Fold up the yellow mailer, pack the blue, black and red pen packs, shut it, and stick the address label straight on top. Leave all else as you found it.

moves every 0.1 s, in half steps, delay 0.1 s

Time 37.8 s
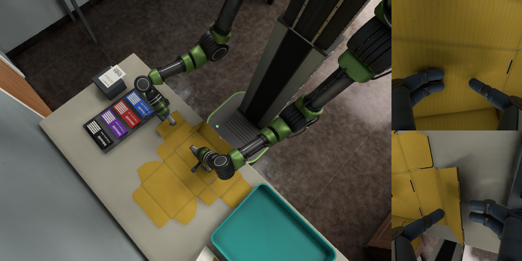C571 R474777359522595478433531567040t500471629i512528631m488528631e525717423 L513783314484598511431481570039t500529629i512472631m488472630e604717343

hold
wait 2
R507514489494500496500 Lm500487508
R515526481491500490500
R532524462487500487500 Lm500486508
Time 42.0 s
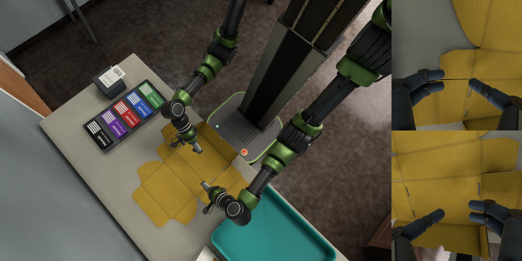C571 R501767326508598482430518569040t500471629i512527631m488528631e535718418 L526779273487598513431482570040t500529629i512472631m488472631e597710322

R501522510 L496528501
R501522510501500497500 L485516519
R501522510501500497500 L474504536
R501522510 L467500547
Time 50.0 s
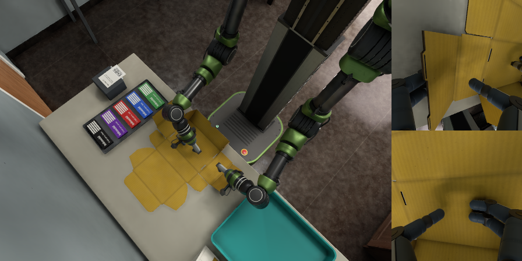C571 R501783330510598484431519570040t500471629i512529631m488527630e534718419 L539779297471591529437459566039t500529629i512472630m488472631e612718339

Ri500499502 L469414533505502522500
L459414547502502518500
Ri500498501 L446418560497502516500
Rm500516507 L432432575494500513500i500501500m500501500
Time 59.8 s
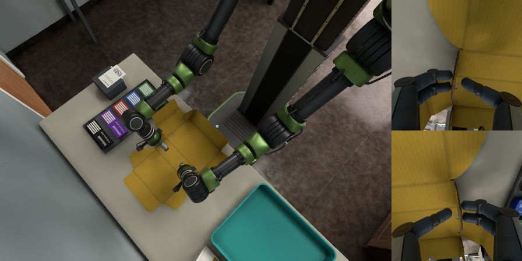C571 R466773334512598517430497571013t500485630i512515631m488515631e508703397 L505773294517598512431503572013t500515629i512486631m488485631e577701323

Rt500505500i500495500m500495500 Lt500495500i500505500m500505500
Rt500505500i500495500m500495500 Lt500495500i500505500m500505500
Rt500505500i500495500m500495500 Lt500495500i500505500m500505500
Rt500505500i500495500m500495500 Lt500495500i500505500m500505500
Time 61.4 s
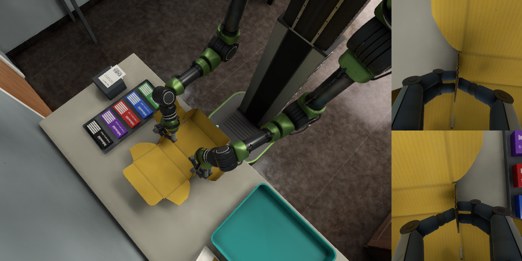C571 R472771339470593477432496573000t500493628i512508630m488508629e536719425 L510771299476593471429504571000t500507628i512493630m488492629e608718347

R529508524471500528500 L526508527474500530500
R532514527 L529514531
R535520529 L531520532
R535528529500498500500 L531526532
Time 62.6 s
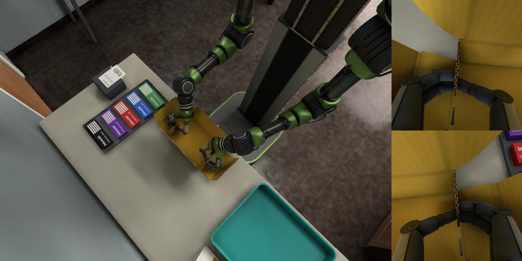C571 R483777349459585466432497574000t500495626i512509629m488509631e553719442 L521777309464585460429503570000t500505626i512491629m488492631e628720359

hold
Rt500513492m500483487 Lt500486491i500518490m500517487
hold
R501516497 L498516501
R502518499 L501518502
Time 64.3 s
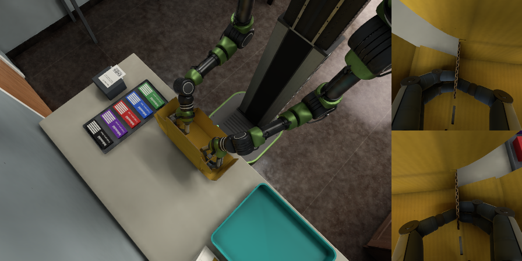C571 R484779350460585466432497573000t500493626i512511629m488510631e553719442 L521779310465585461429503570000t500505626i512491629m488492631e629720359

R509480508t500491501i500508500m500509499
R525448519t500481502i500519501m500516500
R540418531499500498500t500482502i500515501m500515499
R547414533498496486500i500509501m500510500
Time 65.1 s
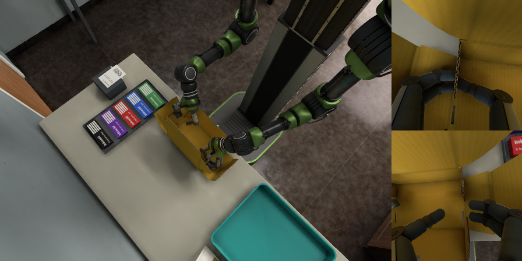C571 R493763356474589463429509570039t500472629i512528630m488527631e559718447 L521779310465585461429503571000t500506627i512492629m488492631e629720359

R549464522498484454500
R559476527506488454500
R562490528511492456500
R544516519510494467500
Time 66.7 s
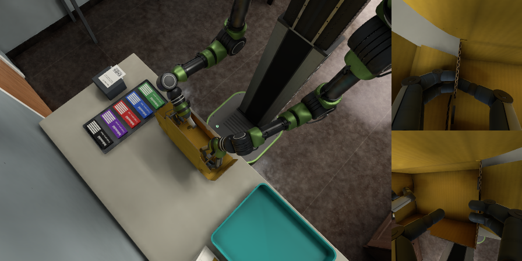C571 R495768350511593466430532564039t500471630i512528630m488527630e544720434 L521779310465585461429503571000t500506627i512492629m488492630e629720359

R497522497m500505503
Rm500505503
R503516501
Rm500507504
hold
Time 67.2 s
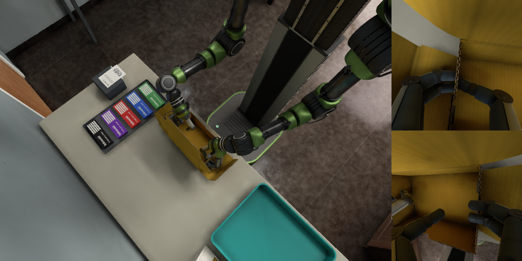C571 R494769349510593466430531564038t500471630i512527630m488526629e543720432 L521779310465585461430503571000t500506627i512492629m488492630e629720359

Ri500502501m500508505
Rm500509505
Lt500494498i500508496m500511492
Ri500502502 L503508501t500499500i500501500m500501500
Rm500510506 L503506501t500502500i500499500m500499500
Ri500502502 L503504503t500503500i500497500m500497500
L504498505t500503499i500496500m500496499
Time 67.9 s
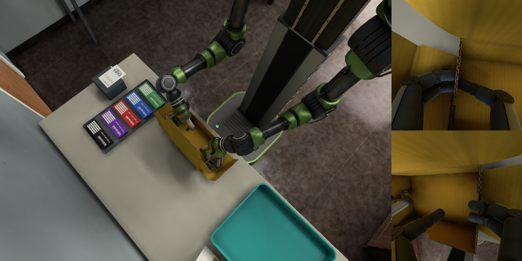C571 R494769349510594466430530564038t500471630i512527630m488526630e543720433 L521779310465585461430503571000t500508628i512491630m488491631e629720359

Ri500503501m500511505 L506488506t500508500i500492500m500492499
L514464517t500517501i500484501m500483500
L529430531t500523503i500479503m500479502
L534406533505504503500i500484502m500484502
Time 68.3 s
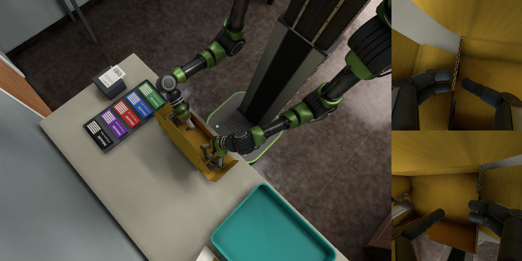C571 R494769349509594466430530564039t500471630i512527630m488527631e543720433 L523777312465586462430503571023t500520629i512480630m488479630e630720359

Ri500503502 L529398524516510510500
Rm500511505 L520400508524518515500
Ri500503502m500511504 L514404498530522520500
L521412481530522522500
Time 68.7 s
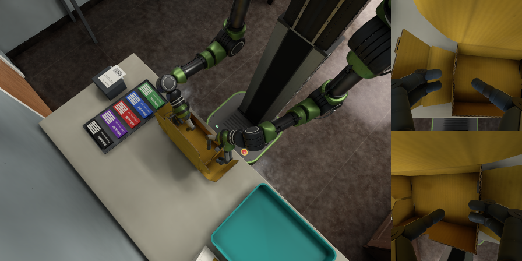C571 R494769349509594466430530564039t500471630i512528630m488527631e543720432 L527761315459586471434493575049t500534630i512467632m488467632e635719363

Ri500503502m500511504 L535424459530516520500
L552444435526508517500
Rm500511504 L566466418522500510500
L572492405519494506500
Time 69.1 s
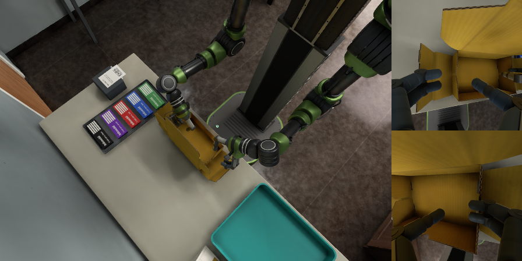C571 R494769349509594466430530564039t500471630i512528631m488527631e543720433 L533749309448584489442474577050t500534630i512467632m488467632e632719364

L572516399520488502500
Rm500512504 L566540399523486501500
L556560402527484500500
L544560421523486499500
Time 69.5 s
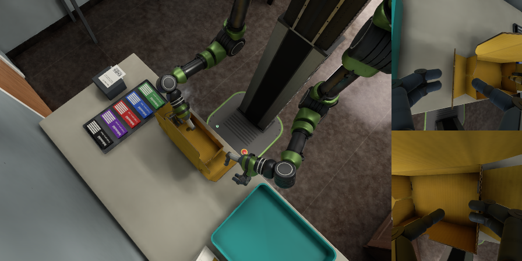C571 R494769349509594466430530564039t500471630i512528631m488527631e543720433 L544752294446584496439464570050t500534630i512467632m488467632e626720360

L526542450
hold
L503506495501498497500
Ri500504502m500511504
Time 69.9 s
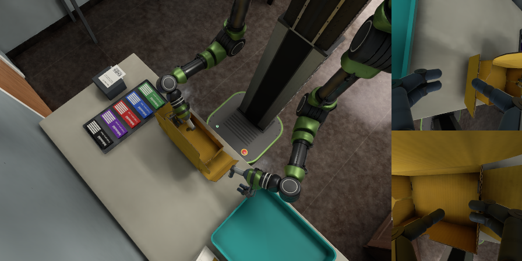C571 R494769348509594466430530564039t500471630i512528631m488528631e543720433 L548758286446584500436458564050t500534630i512467632m488467632e623720354

hold
hold
L498524501
L496548501
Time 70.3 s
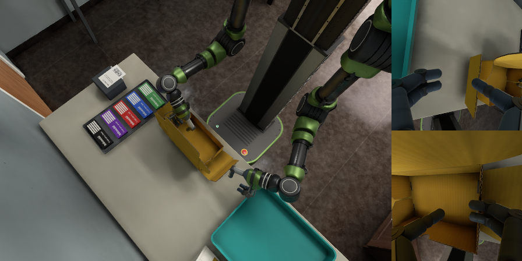C571 R494769348509594466430530564040t500471630i512528631m488528631e543720433 L548758285446584500435459564050t500534630i512467632m488467632e623720354

Ri500503502m500510504 L495570504
L490574508500500500500
L469564529508506510500
L447544551516512524500
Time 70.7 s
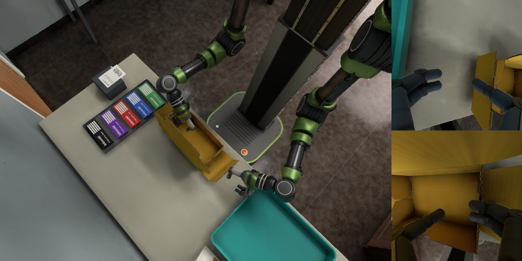C571 R494769348509594466430530564040t500471630i512528631m488528631e543720433 L547769286446584500435459564050t500534630i512467632m488467632e622720353

L433508566524518534500
L431476566526520536500t500500501
L432462564523524531500
L432462564518526522500
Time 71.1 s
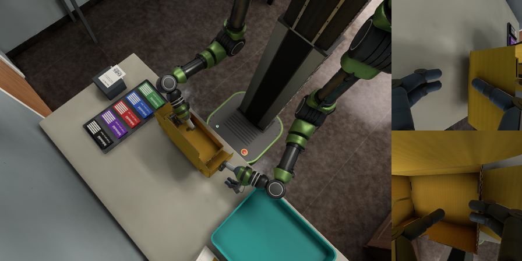C571 R494769349509594466430530564040t500471630i512528631m488528631e543720433 L537770296434573515450441563049t500534631i512467632m488467632e621720351

L431474566511526513500t500501500
L433486566504524507500
L441498559489520506500
Rm500509503 L452510551472516505500
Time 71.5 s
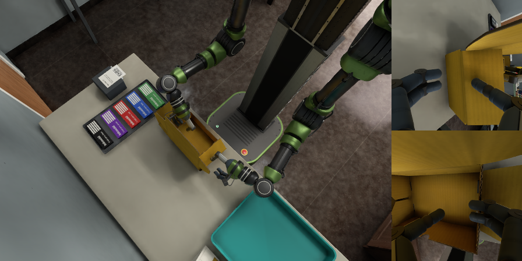C571 R494769348509594466430530564040t500471630i512528631m488528631e543720433 L526766306431567529463434566049t500533631i512467632m488467632e618719348

L469518548460506507500
L483520545456496508500t500502501
L488522533454488508500
L485518519457484510500
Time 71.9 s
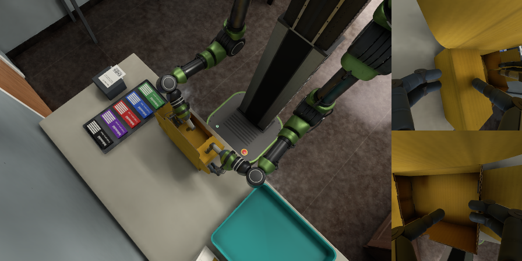C571 R494769348509594466430530564039t500471630i512527631m488528631e543720433 L521768313430569517467448579051t500535631i512467632m488467632e620720352

Ri500504502 L485514507468488506500
Lt500499500
Rm500509504
L498502501496498501500
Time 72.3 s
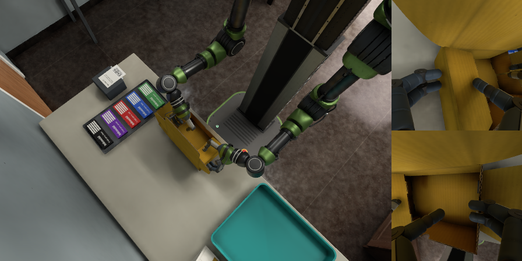C571 R494769348509594466430530564039t500471630i512527631m488528631e543720433 L519770314427569501464460584052t500536631i512467632m488467632e625720358

hold
Lt500498499
hold
Ri500505502 L497504499497500503500t500499500i500505498m500505498
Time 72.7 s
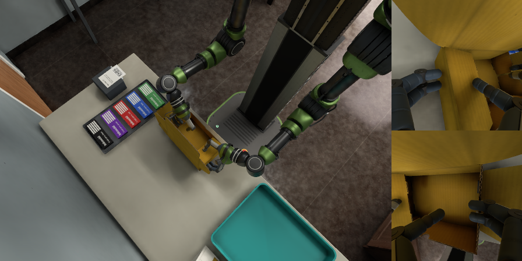C571 R494769349509594466430530564039t500471630i512527631m488528631e543720433 L519770314427568500463461584051t500535631i512467632m488467632e626720358

Rm500509504 L496508495492500509500
L496512493491502511500i500504499m500504499
L498512492i500505500m500505500
L499512492498502507500i500505500m500505500
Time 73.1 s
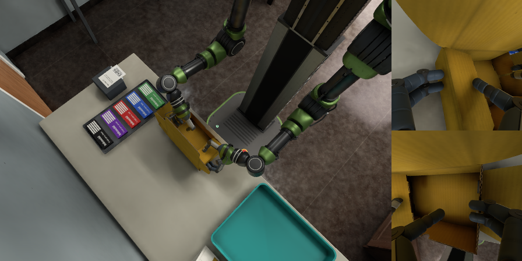C571 R494769349509594466430530564040t500471630i512528631m488528631e543720433 L519771313424565498466462586047t500536631i512471630m488471630e626720358

L501512491501504504500t500497500i500501500m500501500
Rm500508504 L501512491503504503500t500493498i500500499m500500499
L501512491503504503500t500493498i500500499m500500499
Ri500503502 L501510491t500492496i500502499m500502499
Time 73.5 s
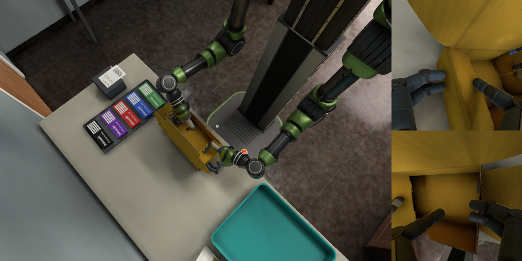C571 R494769349509594466430530564040t500471630i512528631m488527631e543720433 L519773312422563500468461586044t500535631i512474630m488474630e625720357

Rm500509504 L503510491m500503500
Lt500494497i500503500m500503500
L503504495500502500500t500493498i500503500m500503500
Lt500493498i500504499m500503499
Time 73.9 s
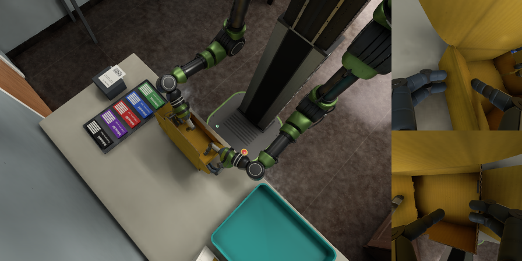C571 R494769349509594466430530564039t500471630i512528631m488527631e543720433 L519774311422562501469460586038t500531629i512476629m488476630e623720356

Lt500492498i500504499m500503499
Lt500492497i500504499m500504499
R500500500500500500500m500510504 L500500500t500492497i500504499m500504499
Lt500492497i500504499m500504499
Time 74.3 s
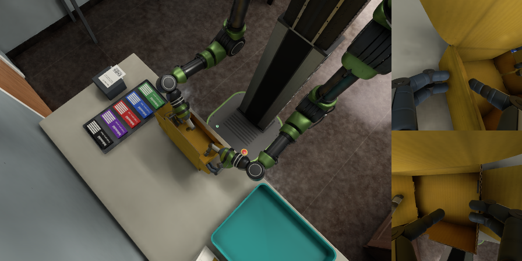C571 R494769349509594466430530564039t500471630i512528631m488527631e543720433 L519774311422562502470460586030t500527628i512480629m488480629e623720356

Ri500502502 Lt500493498i500505499m500504499
Rm500507502 Lm500505499
Ri500501501m500505501 Lt500494498i500505499
Rm500504501 Lt500495499
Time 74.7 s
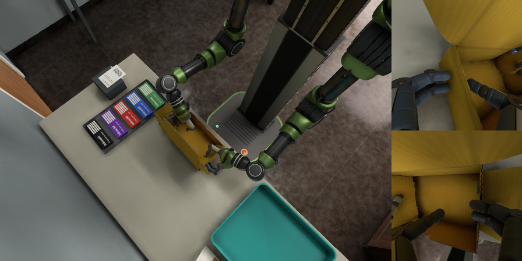C571 R494768348509594467430529565042t500471630i512529632m488532633e543720433 L519774311422563502470460586024t500523627i512482629m488482629e623720356

Rm500502500 Lt500497500i500503500m500503500
hold
R501512504497500497500i500500501m500501499 L500502500i500504499m500504499
R502522508496500495500i500500501m500500499 L501504497t500496499m500505499
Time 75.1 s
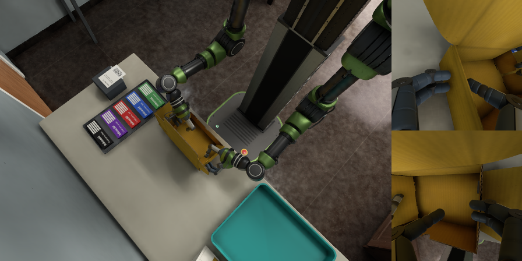C571 R494768348509594466430530564042t500471630i512529631m488532633e543720433 L519774311422563502470460586024t500523628i512482630m488482629e623720356

R504526507496500495500i500501500m500499499 L503504495i500505499
R504524507 L502506493
Rm500500502 L502514493t500495498
Ri500506503 L503522495t500493497
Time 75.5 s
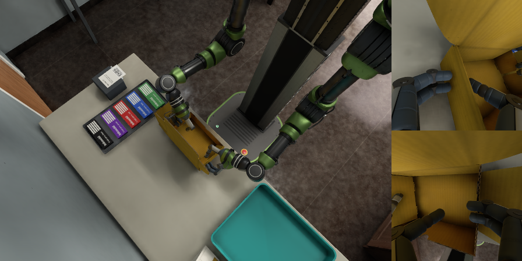C571 R493769349510593465429531564037t500471630i512524628m488527629e543720432 L520775310422562502470460587022t500523629i512484629m488484629e623720355

Ri500507504m500503503 L501530497499498498500i500503499m500503499
Ri500508504 L501536497497494497500t500492496i500502499
Ri500509505 L501536497494492494500m500501500
R508518504498502494500i500510505m500505504 L500536500493490492500i500501500
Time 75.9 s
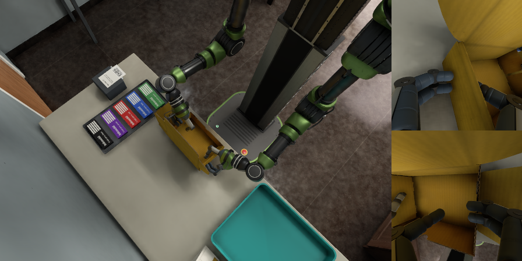C571 R493769349509593465429531564036t500471630i512524628m488526629e543720432 L520778310422563500468461586021t500524629i512486628m488486628e622720355

Ri500511506m500506504 L500532500491488490500
R508520504 L500536500489488491500m500501500
Ri500510505 L500534500489490493500
Ri500510505m500506504 Lt500498500i500499500m500499500
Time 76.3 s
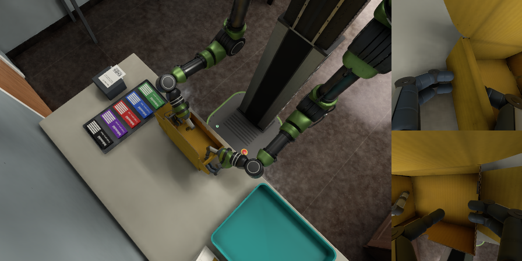C571 R493768349509593465429531564038t500471630i512527630m488526630e543720432 L520780310427567493461466585015t500519626i512487628m488487628e624720356

Ri500509504m500507504 Lt500502502i500497501m500497501
hold
Lm500498501
Rm500508504 Li500499501
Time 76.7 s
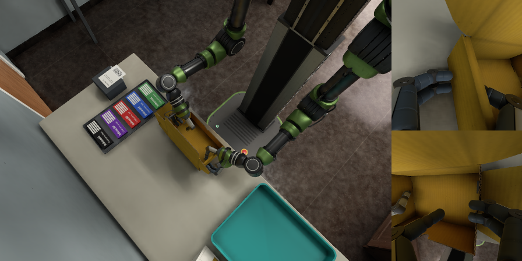C571 R493768349509593465429531564039t500471630i512528631m488526630e543720432 L520781310429570491458468585020t500522628i512485629m488485629e624720357

R497502497500500500500 L497502497500500500500
Rm500509504
hold
Rm500505502
Ri500505502m500503501
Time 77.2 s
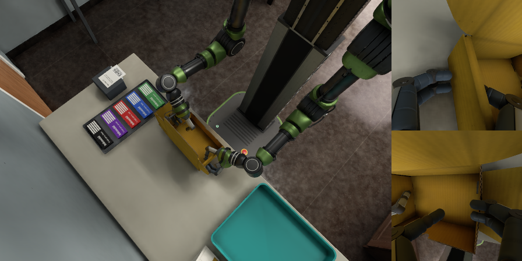C571 R493768349508594466429530564042t500471630i512530632m488531633e543720433 L520781309430571492457468584020t500522628i512484630m488484629e624720357

Ri500504502m500502500
Rm500501500
Ri500503501m500500499
Ri500502501m500499499
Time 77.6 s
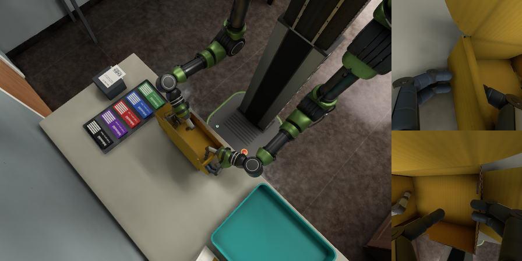C571 R493768349508593465429530564043t500471630i512531632m488532633e543720433 L520780309429570491458468585021t500522628i512484630m488484629e624720357

R502514499499500496500m500498499 L500514500497500503500
R504526501498500492500i500501501m500498500 L500526500494500508500
R505530503m500498500 L499532498492500509500
R505528503 L502532499
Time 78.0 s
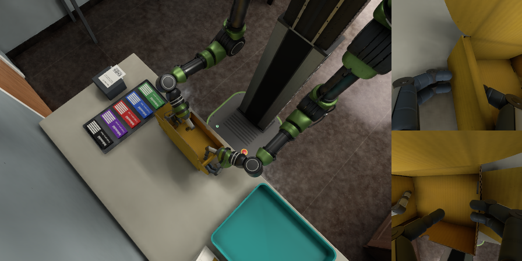C571 R493768349509593465430531564040t500471630i512529631m488529631e543720433 L519780309428569491458468585021t500522628i512484630m488484629e624720357

R505526503500500494500
R506524500m500504503
R506524500i500507504
Ri500508504m500506504
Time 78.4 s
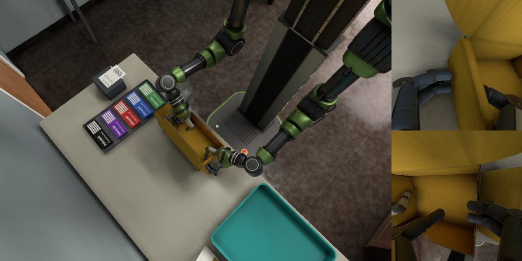C571 R493769349510593465430531564036t500471630i512525629m488524628e543720432 L519781309428569490458469585021t500523628i512484630m488485629e624720357

Ri500509505m500507505
Rm500508505
Ri500510505
Ri500510505m500509505
Ri500511505m500510505 L501520502494500506500
Ri500511505 L499502503491496505500
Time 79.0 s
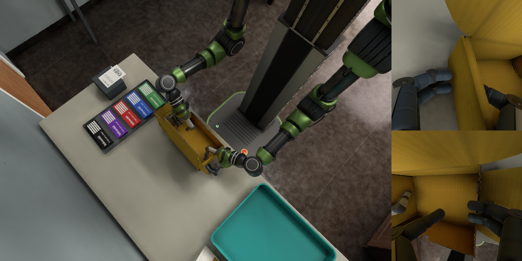C571 R493769349510593465429531564037t500471630i512525629m488525629e543720432 L519781309429569489458469585021t500523628i512484630m488485629e624720357

Ri500511505m500510505 L497492503487490500500
Ri500512506m500510505 L495492504479482492500
Rm500510505 L492496502472474486500
Ri500513506 L494500502470470480500t500497500i500501500m500501500
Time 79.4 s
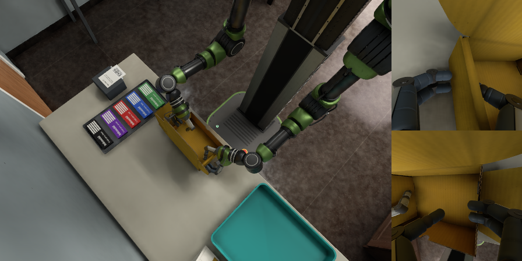C571 R493768348509593465430531564038t500471630i512526630m488527630e543720432 L519780309432571481451476584021t500522628i512484630m488484629e627720359

Rm500509504 L494504500470468478500t500497500i500502500m500502500
L495506497472466478500
Ri500513506 L495506497475472481500t500497499i500502500m500502500
L494506500484480488500t500497499i500502500m500502500
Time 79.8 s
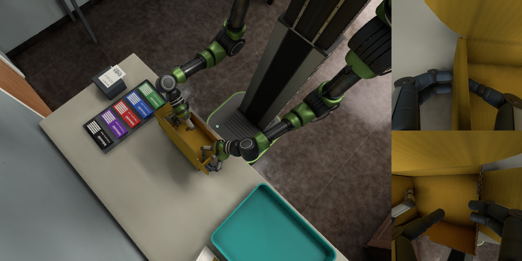C571 R493768348509593465429531564040t500471630i512527630m488530631e543720432 L519781308446574460436496577017t500520628i512486630m488486629e631719361

Rm500506503 L492506502
Rm500505503 Lt500498500i500502500m500502500
Rm500504503 Lt500498500
Ri500512505 Lt500498500i500502500
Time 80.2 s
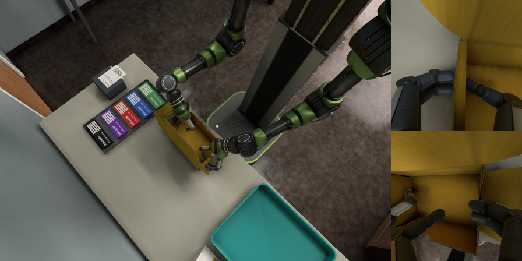C571 R494768348509593465429530564041t500471630i512528631m488530631e543720432 L519780308451574455433500574013t500518628i512488630m488488629e632719361

Rm500503503 Lt500498500m500502500
Lt500498500
Lt500496498i500503499m500503499
Rm500503502 Lt500491495i500506497m500506497
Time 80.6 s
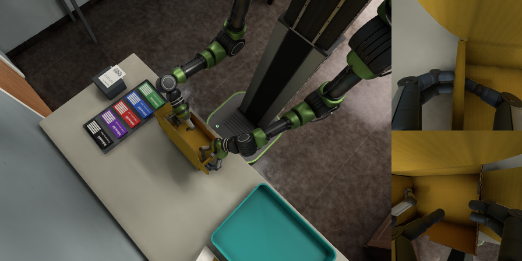C571 R493768348509593465429530564040t500471630i512528631m488529631e543720432 L519780308451574454432501574010t500516628i512489630m488489630e632719361

L493508504i500507497
L495506504502504506500t500491495i500507496m500508496
L497504505511514513500t500491495i500508496
L499502504518524522500t500491495i500509496m500509496
L499500504523530526500i500510496m500510496
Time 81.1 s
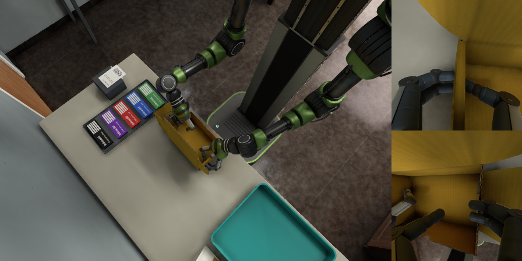C571 R493768348509593465429530564039t500471630i512528631m488528631e543720432 L519780308448574458434498575005t500512626i512490629m488489629e632719361

L501498504526532527500t500493496i500510495m500511495
L501496504528534527500t500491495i500511495
L501494504528534527500i500511494
L501494504525532526500t500488492
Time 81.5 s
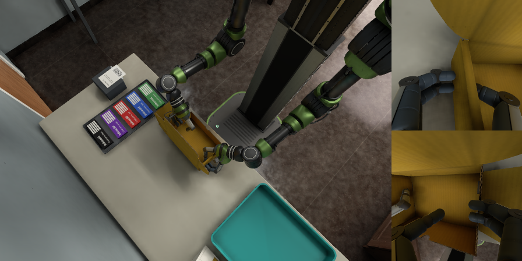C571 R493768348509593465430530564039t500471630i512528631m488527631e543720432 L519780309434571476449480583007t500514628i512490630m488490629e628720360

L501494504519524521500
L499494504t500486489i500513493m500513493
hold
Li500515492m500515492
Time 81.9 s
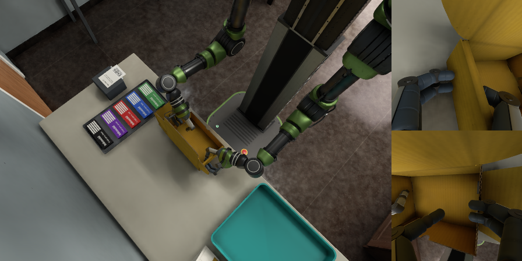C571 R493768349509593465430531564039t500471630i512528631m488527631e543720433 L519779309426566492461466586010t500514629i512488630m488487630e624720357

hold
Lt500485488i500516491m500516491
Rm500506503 L499498503t500485489i500515492m500515492
L499500503t500488491i500512494m500513494
Rm500506502 L499498503503508510500t500490493i500511495m500511495
L501486502506512513500t500492494i500509496m500510496
L501484502507514515500t500493495m500509496
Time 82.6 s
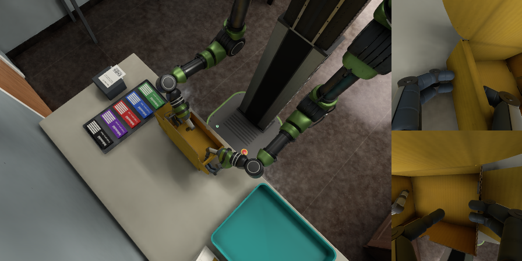C571 R493768349509593465430531564039t500471630i512528631m488527631e543720432 L519779309425566493461466586010t500515629i512488630m488487630e624720357

Ri500512505 L501492502506512513500t500493495i500508496m500509496
L501506502503508510500t500493496m500509496
Rm500505503 L498518501499502504500t500493496m500509496
L498522501496498501500t500494496
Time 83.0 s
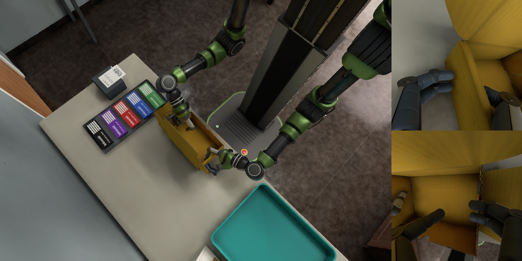C571 R493768349509593465430531564039t500471630i512527631m488528630e543720433 L519778309423564498466462586012t500516629i512487631m488487631e623720355

L499526503493496498500m500508496
L499534503491494497500i500507497
L497538503490492495500m500506498
Rm500505504 L497540505490492495500i500505498
